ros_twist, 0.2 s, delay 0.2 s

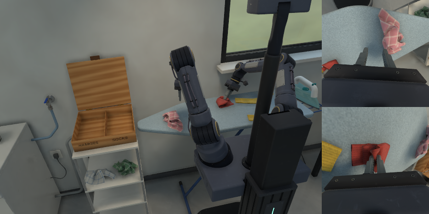R 560 -135 929, -21 53 -82, -31 77 57, 7. L 449 189 1043, 0 0 -100, 34 94 0, 40. Base. Camera -711 504 1745, 84 -12 -53, -19 -98 -7

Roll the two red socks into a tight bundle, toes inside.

right_twist: {linear: {x: 0.003, y: -0.011, z: -0.007}, angular: {x: 0.02, y: 0.02, z: 0.00}}
right_gripper: {position: 0.007}
left_twist: {linear: {x: 0.000, y: 0.000, z: 0.000}, angular: {x: 0.00, y: 0.00, z: 0.00}}
left_gripper: {position: 0.040}
cmd_vel: {linear: {x: 0.000, y: 0.000}, angular: {z: 0.00}}
